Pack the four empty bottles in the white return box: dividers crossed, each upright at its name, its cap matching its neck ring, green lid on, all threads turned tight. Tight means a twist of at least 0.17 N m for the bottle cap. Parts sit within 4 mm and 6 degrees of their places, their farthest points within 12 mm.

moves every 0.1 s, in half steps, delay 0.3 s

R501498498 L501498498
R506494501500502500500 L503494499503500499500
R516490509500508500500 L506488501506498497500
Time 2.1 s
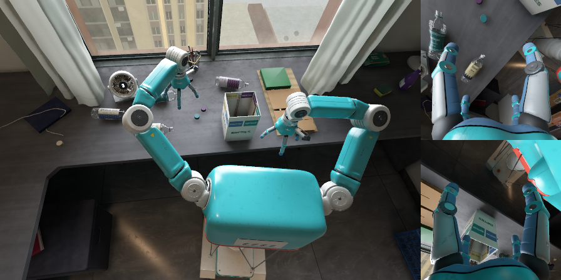C560 R580710374499600500400499506126t500427623i572500623m500572623r428500623e651671374 L475713431500600500600500493126t500573623i573500623m500427623r427500623e443673367

R537486521500518500500 L513480505511496492500
R561482534500530500500 L519474511518494489500
R578478544500538500500 L528466516526494487500
R586478551501544498500 L534460517530492483500
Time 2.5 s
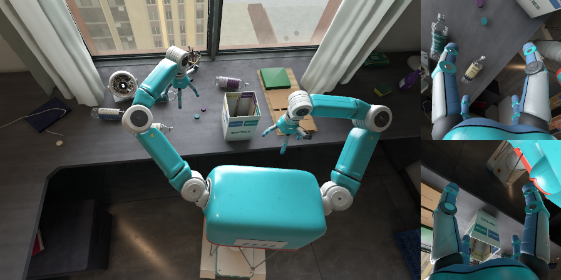C560 R582709375499600500401499510126t500427623i572500623m500572623r428500623e653671373 L476712431502600503600498494126t500573623i573500623m500427623r427500623e443672367

R590482553501548498500 L536458518532490479500
R591486554501548498500e554510466 L537456521533490477500
R593486555500546500500e546508466 L538454522533490477500
R591486554501544498500e537508470 L540454523533490477500
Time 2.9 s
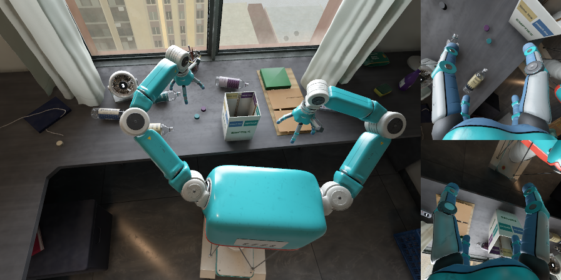C560 R599705386499600500408500539126t500427623i572500623m500572623r428500623e665673368 L483704435513597522599488498126t500573623i573500623m500427623r427500623e441672364

R586488551501538498500e528500470 L538456522531492478500
R581490548501532498500e523500476 L535460520524494481500
R564492536501524498500e517504486 L526468515517496486500
R544494525501514498500 L517480510510498494500
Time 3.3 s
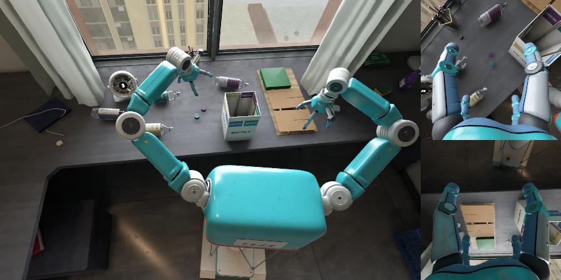C560 R620703398500600500427500568126t500427623i572500623m500572623r428500623e675676361 L492695441525585546596471500126t500573623i573500623m500427623r427500623e439672361

R523496513500506500500 L509490505505498498500
L503494499503500499500
hold
hold
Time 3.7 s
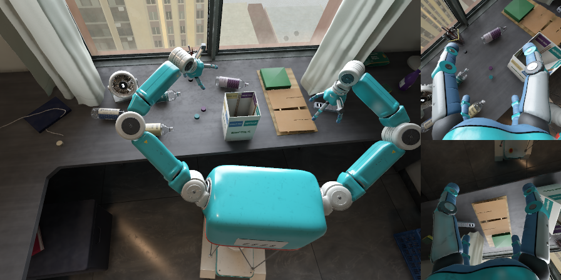C560 R632702405500600500438500578126t500427623i572500623m500572623r428500623e679676358 L497689445531577556593464499126t500573623i573500623m500427623r427500623e439671360

R498496499
hold
hold
L499496497
hold
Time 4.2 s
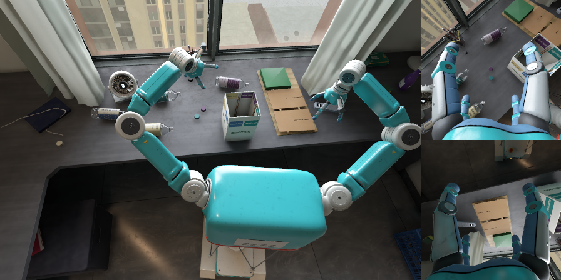C560 R632702406500600500438500578126t500427623i572500623m500572623r428500623e679676358 L497689445531577556593463499126t500573623i573500623m500427623r427500623e439671360

hold
L499496497
R499492497e502504505 L499490497
R499478497e503506515 L500476496e494506515
R500462496e502500522 L502460497e491506525
R499450497e498484515 L498452499e492496526
R499446497503500499500e494464506 L499446497e499486522
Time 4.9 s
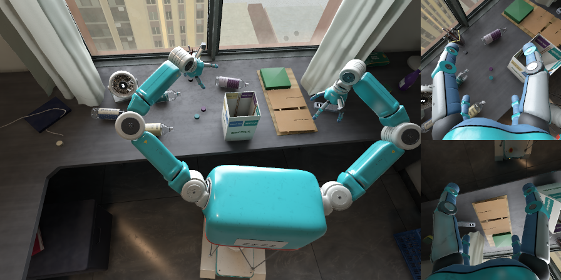C560 R632701406500600500438500578126t500427623i572500623m500572623r428500623e679677358 L497688444531577557593463499126t500573623i573500623m500427623r427500623e439670360

R501450498e496460500 L500452496e499484518
R501458498500500500500e498462499 L501460498e498482515
R500458500e498460499 L502460501e500482516
R500462500e499460497 L500462500e499486518
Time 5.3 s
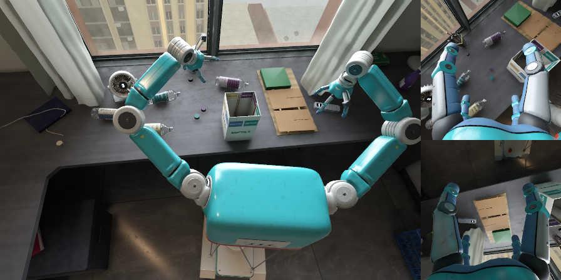C560 R632690405500600501438499578126t500427623i572500623m500572623r428500623e678673361 L497677444531576557593463499126t500573623i573500623m500427623r427500623e438670365

R501476498e502468497 L500476500498500499500e497494517
Le499506513
R500498500
hold
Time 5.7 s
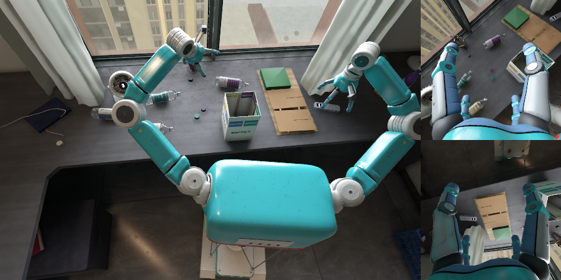C560 R632682406500600500438500578126t500427623i572500623m500572623r428500623e678664361 L497669444531576557593463499126t500573623i573500623m500427623r427500623e438666369

hold
R498494495500500500500
R499496497 B502500499
B512500495
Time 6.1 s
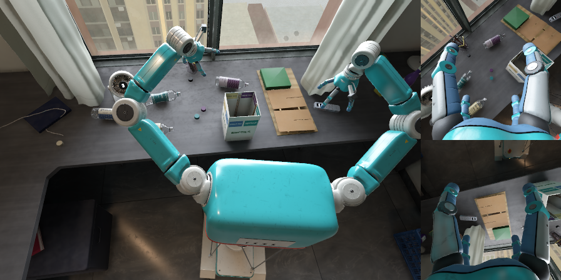C560 R632682406500600500438500578126t500427623i572500623m500572623r428500623e678663361 L497669445531577556593463499126t500573623i573500623m500427623r427500623e438667371

B527500487
B540499479
B549499474
B554499472
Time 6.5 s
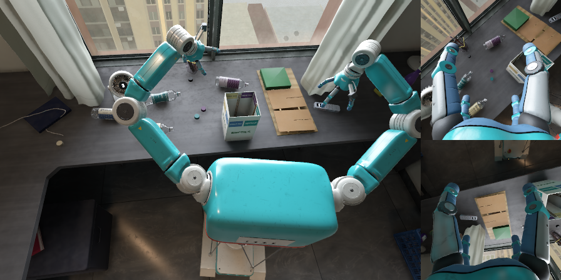C560 R633681408500600501438499579126t500427623i572500623m500572623r428500623e678663363 L498668447531576556593463498126t500573623i573500623m500427623r427500623e438666373

B554498475
R500496496 B549497481
B539496489
B525496499
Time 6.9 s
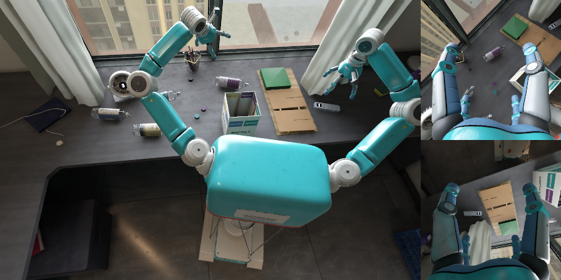C560 R643682424500600500445500583126t500427623i572500623m500572623r428500623e684663374 L511669475536577553593463491126t500573623i573500623m500427623r427500623e445667402

B511495507
B506495498
B510495475
B515495455
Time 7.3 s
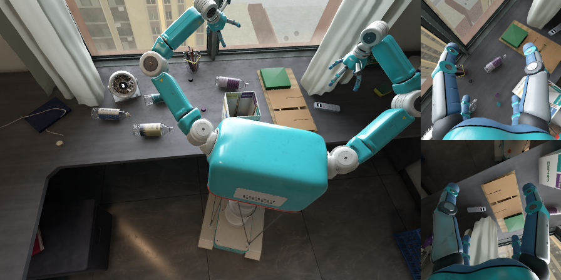C560 R650682435500600500449500586126t500427623i572500623m500572623r428500623e688662382 L521670492538577551592463486126t500573623i573500623m500427623r427500623e452666426

R508504507 L511502509 B518495446
R501498498 L502498501 B520494445
B519491458
B515489476
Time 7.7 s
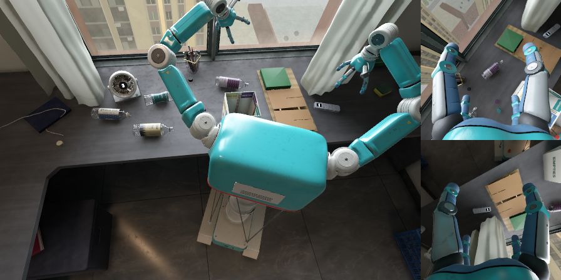C560 R659682430500600500458500591126t500427623i572500623m500572623r428500623e692662377 L537669500543577547590463477126t500573623i573500623m500427623r427500623e459666438

R497498501 L497498498 B511488491
R492494498 L490494494 B506487502
hold
hold
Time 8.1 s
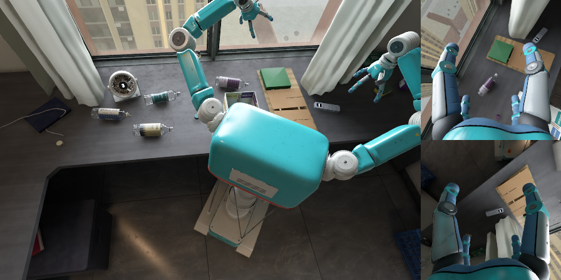C560 R671683421500600500473500596126t500427623i572500623m500572623r428500623e695663362 L562670509550577540586463464126t500573623i573500623m500427623r427500623e477666463

hold
hold
hold
hold
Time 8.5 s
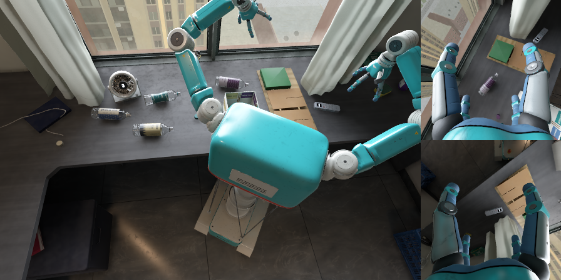C560 R670682422500600500472500596126t500427623i572500623m500572623r428500623e696662364 L559669509550577541586463464126t500573623i573500623m500427623r427500623e477666463

hold
hold
hold
R500496500499502502500t500506500i494500500m500494500r506500500 L504482493497496498500t500494500i494500500m500506500r506500500 B500500500
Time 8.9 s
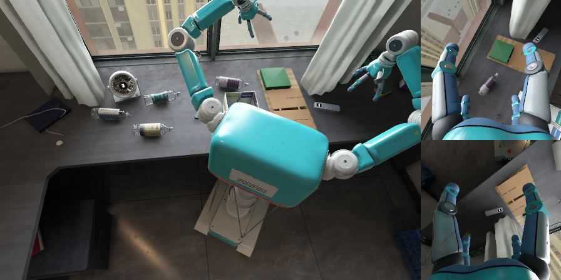C560 R670682423500600500472500596126t500427623i572500623m500572623r428500623e696662364 L559669509550577541586463465126t500573623i573500623m500427623r427500623e477666463

R501496503500506504500t500512500i488500500m500488500r512500500e498494499 L508464486492490498500t500488500i488500500m500512500r512500500
R502500505500510509500t500511500i489500500m500489500r511500500 L519440474484480496500t500488500i488500500m500512500r512500500
R502508513498514515500t500509499i490500499m500490499r510500499 L529426466474468492500t500491500i489500500m500511500r511500500
R505530519496520519500t500506500i490500500m500490500r510500500 L537442459468458491500t500494500i489500500m500511500r511500500
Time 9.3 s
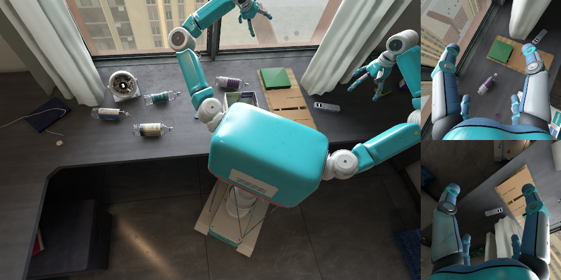C560 R670682423499600500473500596125t500431624i569500624m500569624r431500624e695663364 L560667508549577540586462467125t500569623i569500624m500431624r431500624e477666462

R507546520497524521500t500505500i489500500m500489500r511500500 L541468452466452490500t500495500i489500500m500511500r511500500
R506558517496524523500t500505500i488500500m500488500r512500500 L539494451465450489500t500495500i489500500m500511500r511500500
R504564518494522522500t500506500i489500500m500489500r511500500 L538514453465448492500t500494500i489500500m500511500r511500500
R504568518493520521500t500508500i489500500m500489500r511500500 L539534455467448493500t500493500i489500500m500511500r511500500
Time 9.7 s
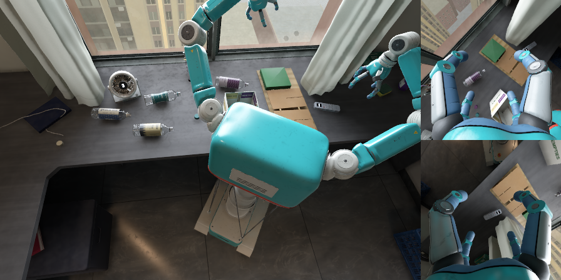C560 R671687426487599499485499599100t500443623i555500623m500555623r445500623e696664364 L566655501544582536589453498099t500557624i555500624m500445624r445500624e488657462

R505568516493520521500t500508500i489500500m500489500r511500500e514534496 L540548454467448493500t500492500i488500500m500512500r512500500
R505568516494518519500t500509500i495500500m500495500r505500500 L538560453469446494500t500491500i488500500m500512500r512500500
R504568514493518517500t500508500i495500500m500495500r505500500 L537568454471444495500t500491500i488500500m500512500r512500500
R504568514491518516500t500510500 L539578455472444496500t500489500i488500500m500512500r512500500
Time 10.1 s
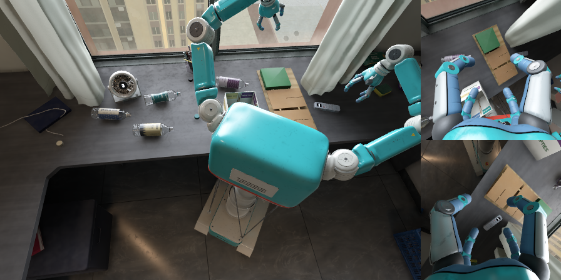C560 R671701431471596498501503600079t500450623i542500623m500542623r458500623e700672365 L575660491536588530577454543079t500550624i542500624m500458624r458500624e497654462

R504568514490516517500t500509498i483500496m500483496r517500496 L537586454472444496500t500488500i494500500m500506500r506500500e518510508
R501570514490516517500t500503500i498500500m500498500r502500500 L537592454474444497500t500487500i494500500m500506500r506500500
R502570513491516516500t500509498i489500497m500489497r511500497 L536596456475444500500t500495499i497500499m500503499r503500499
R502568513491514516500t500500501i507500501m500507501r493500501 L535602458477446501500t500490496i482500493m500518493r518500493
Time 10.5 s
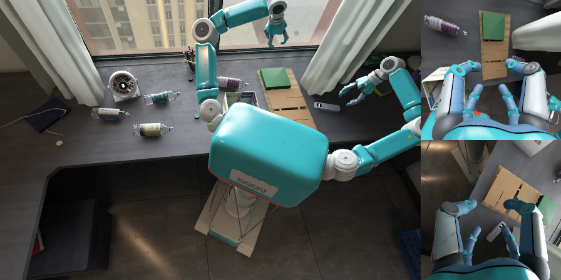C560 R672716435458591497514510598062t500461623i537500623m500537623r463500623e702680365 L583677481528593524550465579054t500538624i529500624m500471624r471500624e501656464

R502568513491514516500e501536510 L534604460481448501500t500496500i499500500m500501500r501500500
R502568513491514516500 L531604462483448502500t500491498i489500496m500511496r511500496
R502568513488514516500 L531604462483450502500t500483493i481500489m500519489r519500489
R500570512488514516500 L530606464485452503500t500501501i506500502m500494502r494500502
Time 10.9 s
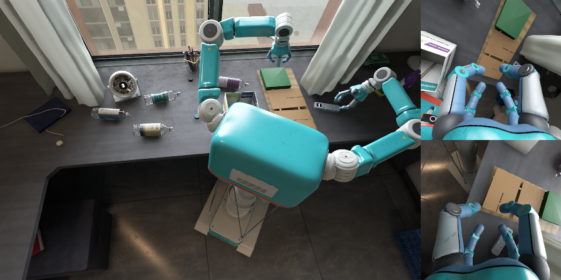C560 R673732438446584495523520595050t500467623i530500622m500530622r470500622e703689367 L591699472520597516513481597032t500526622i519500621m500481621r481500621e508659466

R500570512489514515500 L528606467486454504500t500506503
R500568512488512514500 L525606468488456505500
R500568512487512515500 L525608468488458505500
R499570513487512515500 L526608471489460503500e552546502
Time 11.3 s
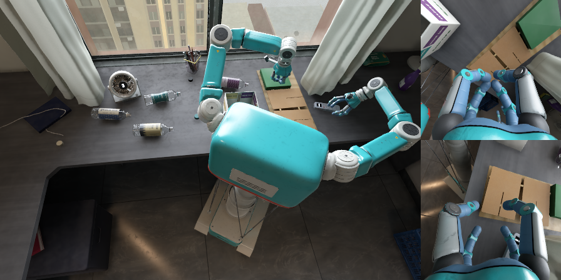C560 R673747441436576495530531590058t500465623i536500623m500536623r464500623e703699371 L597723464512599511477492597017t500518620i513500619m500487619r487500619e518666469

R499568513487512515500e474548534 L523608472491462504500
R498566512487512515500 L520610472493464505500
R496562511487512515500 L518610476494466506500
R495554509486510513500 L516606479495470504500
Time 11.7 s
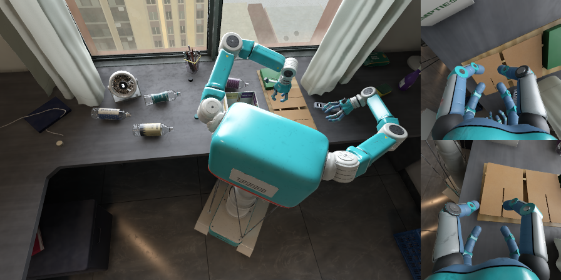C560 R673763444426567494533544584058t500465623i536500623m500536623r464500623e699710377 L603747457506600505449499586036t500525623i524500623m500476623r476500623e529676470

R496540507490506510500 L515596481496474503500
R495526504493504508500 L511572485496480503500
R496516503495504504500 L506544490499488502500
L503518495
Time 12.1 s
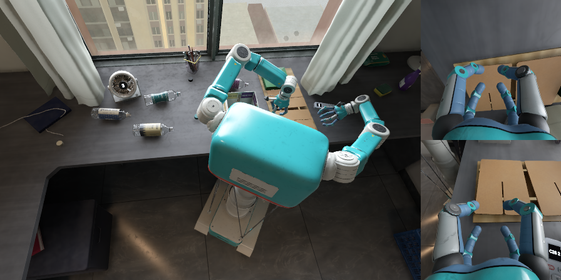C560 R672776447419558494534556576058t500465623i536500623m500536623r464500623e692721385 L607771452501600501430500571036t500525623i525500623m500475623r475500623e540689469

hold
L498496499500500500500
hold
hold
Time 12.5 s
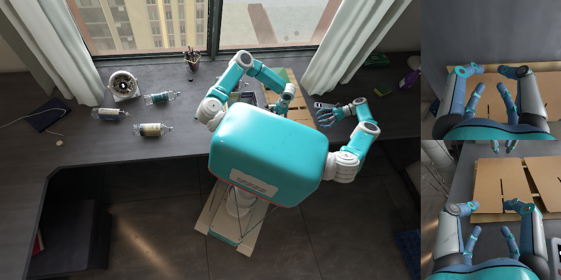C560 R672779448417556494534559573058t500465623i536500623m500536623r464500623e686726389 L608780451500600500424500565036t500525623i525500623m500475623r475500623e544697467

hold
hold
R498494499
L500498500
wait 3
R499496497 L499498497
